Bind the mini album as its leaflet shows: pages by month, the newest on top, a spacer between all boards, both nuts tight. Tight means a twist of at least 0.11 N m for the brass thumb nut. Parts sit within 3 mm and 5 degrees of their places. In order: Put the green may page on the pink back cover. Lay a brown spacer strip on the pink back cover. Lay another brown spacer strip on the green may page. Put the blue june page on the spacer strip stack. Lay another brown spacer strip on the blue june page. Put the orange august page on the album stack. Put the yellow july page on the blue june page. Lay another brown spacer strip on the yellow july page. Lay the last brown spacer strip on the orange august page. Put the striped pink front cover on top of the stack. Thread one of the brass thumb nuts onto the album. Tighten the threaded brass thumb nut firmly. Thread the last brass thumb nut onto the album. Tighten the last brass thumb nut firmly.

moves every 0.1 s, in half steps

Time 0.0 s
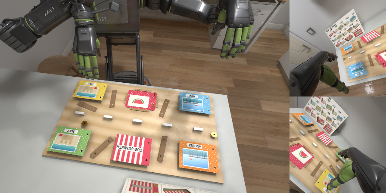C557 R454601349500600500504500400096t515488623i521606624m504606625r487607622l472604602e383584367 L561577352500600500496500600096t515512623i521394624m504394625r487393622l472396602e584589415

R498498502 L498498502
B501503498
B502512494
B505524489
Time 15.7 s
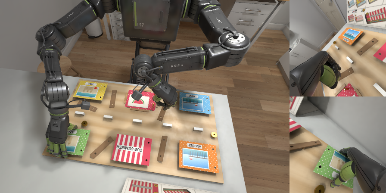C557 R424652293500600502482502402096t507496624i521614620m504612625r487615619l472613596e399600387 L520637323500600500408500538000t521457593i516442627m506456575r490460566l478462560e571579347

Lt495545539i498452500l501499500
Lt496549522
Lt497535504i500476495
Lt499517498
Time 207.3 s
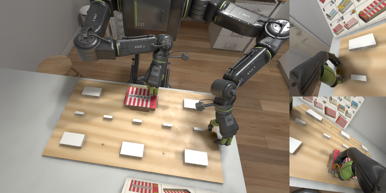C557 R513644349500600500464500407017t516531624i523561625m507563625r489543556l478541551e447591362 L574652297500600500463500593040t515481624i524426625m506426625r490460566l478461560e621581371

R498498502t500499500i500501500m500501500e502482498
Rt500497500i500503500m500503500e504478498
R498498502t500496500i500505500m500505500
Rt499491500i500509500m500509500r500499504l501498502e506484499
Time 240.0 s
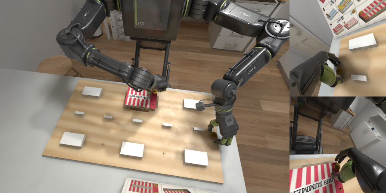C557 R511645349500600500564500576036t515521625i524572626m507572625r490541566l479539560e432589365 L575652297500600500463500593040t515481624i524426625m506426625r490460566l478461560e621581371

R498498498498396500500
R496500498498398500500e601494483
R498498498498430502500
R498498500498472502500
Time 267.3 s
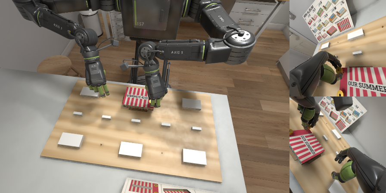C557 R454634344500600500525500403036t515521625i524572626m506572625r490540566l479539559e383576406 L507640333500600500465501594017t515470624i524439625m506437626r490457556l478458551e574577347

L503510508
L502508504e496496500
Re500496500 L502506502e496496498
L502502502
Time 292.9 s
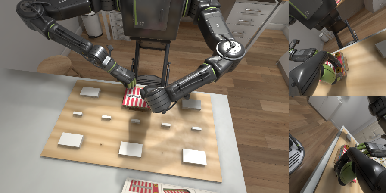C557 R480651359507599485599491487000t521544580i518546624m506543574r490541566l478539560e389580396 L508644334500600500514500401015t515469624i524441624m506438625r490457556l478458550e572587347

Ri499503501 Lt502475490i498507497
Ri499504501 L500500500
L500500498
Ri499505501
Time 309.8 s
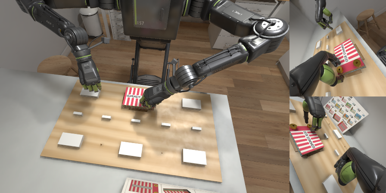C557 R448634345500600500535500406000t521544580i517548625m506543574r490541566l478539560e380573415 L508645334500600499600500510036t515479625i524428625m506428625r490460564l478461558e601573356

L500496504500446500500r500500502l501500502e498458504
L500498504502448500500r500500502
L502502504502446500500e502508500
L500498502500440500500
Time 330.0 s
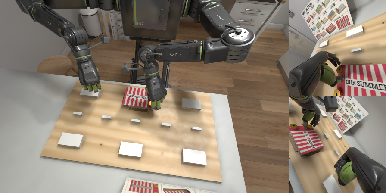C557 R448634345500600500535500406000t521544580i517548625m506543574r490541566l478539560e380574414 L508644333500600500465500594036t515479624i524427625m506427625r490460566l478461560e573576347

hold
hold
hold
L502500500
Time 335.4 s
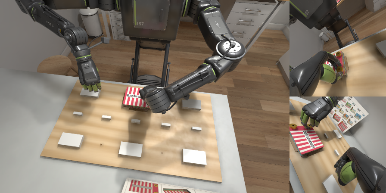C557 R448634345500600500535500406000t521544580i517548625m506543574r490541566l478539560e380574414 L508645334499600500515500401014t517468624i524437625m506440625r490457556l478458551e572586347

hold
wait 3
Lt496469486m500513494
Lt498475490i498513496m500510496
Lt498490497i499505498m500504498
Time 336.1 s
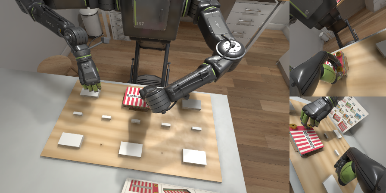C557 R448634345500600500535500406000t521544580i517548625m506543574r490541566l478539560e380574415 L508645334500600500515500401015t517468624i524437625m506439625r490457556l478458551e572586347

Lt500501500i500499500m500499500
L504496502t500503500i500497500m500497500
Lt500504500i500495500m500495500
Lt498510500i500490500m501489500r500502503l500501501
L504496502i500493500m501489500r500502506l501502505
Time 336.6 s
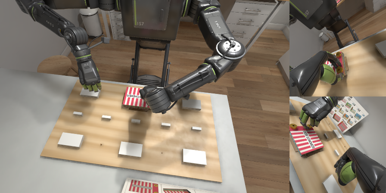C557 R448633345500600500535500406000t521544580i517548625m506543574r490541566l478539560e380574414 L508645334500600500514500401026t517473624i524431625m506433625r490458556l478459551e572586347

L502498502500500500500t498506500i500497500m501494500r500502506l500501504
Lt499501500m500499500r500500503l501501506
Lr500500502
Lr500500502l501501504
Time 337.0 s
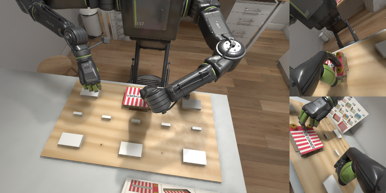C557 R448634345500600500535500406000t521544580i517548625m506543574r490541566l478539560e380574415 L508645334500600500514500401036t516479624i524428625m506427625r490459562l479461557e572586347

Lr500500502l500500502
Lr500500502
Lr500500502
hold
L502496502
L502490502
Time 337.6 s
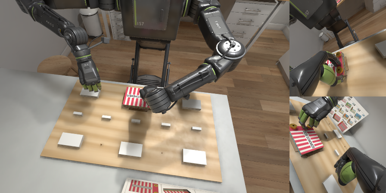C557 R448634345500600500535500406000t521544580i517548625m506543574r490541566l478539560e380574415 L508644334500600500514500401036t516479624i524428625m506427625r490460566l479461559e572586347

L502484502
L508470501500488500500
L518458500500472500500e539476504
L536462498500456500500e563476509
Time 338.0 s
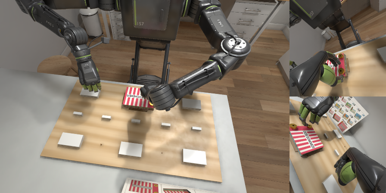C557 R448634345500600500535500406000t521544580i517548625m506543574r490541566l478539560e380574415 L510639334500600500524499403036t516479624i524428625m506427625r490460566l479461559e576583347

L550474499500444500500e587486521
L556482498500440502500e593492528
L556488500500440502500e594494536
L556488500500438500500e591492543
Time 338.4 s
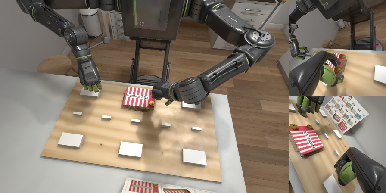C557 R448634345500600500535500406000t521544580i517548625m506543574r490541566l478539560e380574415 L521635333500600499564499423036t516479624i524428625m506427625r490460566l479461559e596580354

L556488498502438500500e585494547
Re502494498 L556490498502438500500e580494552
L556490498500440500500e574490557
L556490500500440500500e569494559
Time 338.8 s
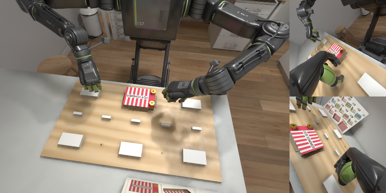C557 R448634345500600500535500406000t521544580i517548625m506543574r490541566l478539560e380573414 L534633332501600500592499461036t516479624i524428625m506427625r490460566l479461559e614578365

Re498506500 L554488500500440500500e561492562
L552490499500440500500e555496561
L550490499500444502500e549494561
L542492500500454502500e538492552
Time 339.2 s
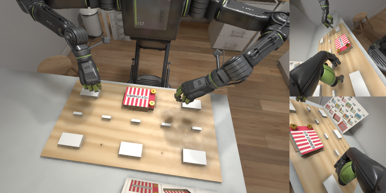C557 R448633345500600500535500406000t521544580i517548625m506543574r490541566l478539560e380574415 L545631331500600500600500506036t516479624i524428625m506427625r490460566l479461559e627577379

L532494501500464500500e526498539
L518494500500478500500e514500523
L504496502e502502504
hold
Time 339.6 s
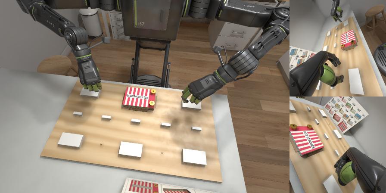C557 R448633345500600500535500406000t521544580i517548625m506543574r490541566l478539560e380574414 L550630331500600500597500524036t516479624i524428625m506427625r490460566l479461559e631577384

hold
hold
Rt500501506i499508502m500500503
Rt499495525i500526504m499504520
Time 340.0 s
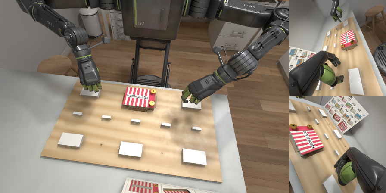C557 R448634345500600500535500406000t521544581i517549625m506543575r490541566l478539560e380574414 L550630331500600500597500523036t516479624i524428625m506427625r490460566l479461559e631577384

Rt496472542i500544503m498526543
Rt495449536i503544500m500550545l501500500
Rt496453518i505535496m501557528
Rt498469501i504518496m501535508
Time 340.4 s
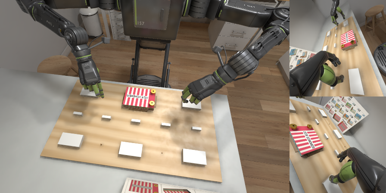C557 R448633345500600500535500406077t516501626i519596627m505588625r490541566l479539560e380574414 L550630331500600500597500523036t516479624i524428625m506427625r490460566l479461559e631577384

Rt499487497i504510497m501518500
hold
Ri502504499
hold
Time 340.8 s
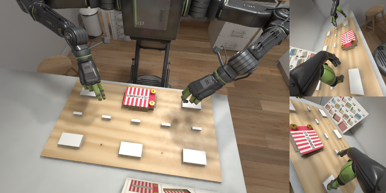C557 R448633345500600500535500406096t515488623i523604625m506606625r490541566l479539560e380574414 L550630331500600500597500523036t516479624i524428625m506427625r490460566l479461559e631577384

hold
hold
hold
hold
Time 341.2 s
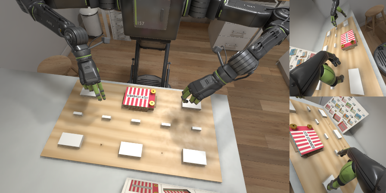C557 R448633345500600500535500406096t515488623i524606624m506606625r490541566l479539560e380574414 L550630331500600500597500523036t516479624i524428625m506427625r490460566l479461559e631577384

hold
hold
hold
hold
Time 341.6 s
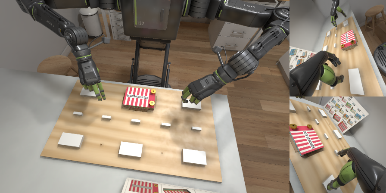C557 R448633345500600500535500406096t515488623i524606624m506606625r490541566l479539560e380574414 L550630331500600500597500523036t516479624i524428625m506427625r490460566l479461559e631577384

done
